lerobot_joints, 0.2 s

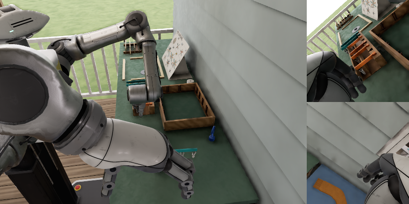R joints 5 97 44 113 99 -99 29, 443 -532 546, 0 0 -100, 100 0 0, 104, tips 9 -10 133, 25 112 135, 7 113 135, -11 113 131. L joints 106 29 -110 105 -77 94 -2, 440 99 179, -4 7 -100, 1 -100 -7, 17, tips 16 -34 134, 26 -67 136, 7 -67 135, -11 -43 71. Torso joints 772. Base. Camera 451 -729 852, 6 80 -59, 99 -10 -4
{"right_j1.pos": 5.4, "right_j2.pos": 96.7, "right_j3.pos": 43.7, "right_j4.pos": 112.6, "right_j5.pos": 99.0, "right_j6.pos": -98.8, "right_j7.pos": 28.7, "right_grip.pos": 100, "right_thumb_x.pos": 8.8, "right_thumb_y.pos": -10.0, "right_thumb_z.pos": 133.1, "right_index_x.pos": 24.9, "right_index_y.pos": 112.2, "right_index_z.pos": 134.9, "right_middle_x.pos": 6.5, "right_middle_y.pos": 112.7, "right_middle_z.pos": 135.3, "right_ring_x.pos": -11.4, "right_ring_y.pos": 113.1, "right_ring_z.pos": 131.4, "left_j1.pos": 105.8, "left_j2.pos": 28.6, "left_j3.pos": -110.0, "left_j4.pos": 105.4, "left_j5.pos": -76.9, "left_j6.pos": 94.1, "left_j7.pos": -1.5, "left_grip.pos": 17, "left_thumb_x.pos": 15.8, "left_thumb_y.pos": -33.7, "left_thumb_z.pos": 133.8, "left_index_x.pos": 26.1, "left_index_y.pos": -67.0, "left_index_z.pos": 135.7, "left_middle_x.pos": 6.8, "left_middle_y.pos": -67.4, "left_middle_z.pos": 135.5, "left_ring_x.pos": -11.1, "left_ring_y.pos": -43.3, "left_ring_z.pos": 71.0, "t1.pos": 771.6, "forward.pos": 0.0, "left.pos": 0.0, "turn_left.pos": 0.0}

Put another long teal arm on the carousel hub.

{"right_j1.pos": 5.4, "right_j2.pos": 96.7, "right_j3.pos": 43.7, "right_j4.pos": 112.6, "right_j5.pos": 99.0, "right_j6.pos": -98.9, "right_j7.pos": 28.6, "right_grip.pos": 100, "right_thumb_x.pos": 8.8, "right_thumb_y.pos": -9.9, "right_thumb_z.pos": 133.1, "right_index_x.pos": 24.9, "right_index_y.pos": 112.2, "right_index_z.pos": 134.9, "right_middle_x.pos": 6.5, "right_middle_y.pos": 112.7, "right_middle_z.pos": 135.4, "right_ring_x.pos": -11.4, "right_ring_y.pos": 113.0, "right_ring_z.pos": 131.4, "left_j1.pos": 105.3, "left_j2.pos": 36.8, "left_j3.pos": -112.9, "left_j4.pos": 111.2, "left_j5.pos": -81.6, "left_j6.pos": 93.0, "left_j7.pos": -3.3, "left_grip.pos": 17, "left_thumb_x.pos": 16.1, "left_thumb_y.pos": -33.7, "left_thumb_z.pos": 133.9, "left_index_x.pos": 26.1, "left_index_y.pos": -67.1, "left_index_z.pos": 135.7, "left_middle_x.pos": 6.8, "left_middle_y.pos": -67.5, "left_middle_z.pos": 135.4, "left_ring_x.pos": -11.1, "left_ring_y.pos": -43.3, "left_ring_z.pos": 71.1, "t1.pos": 771.6, "forward.pos": 0.0, "left.pos": -0.1, "turn_left.pos": 0.0}
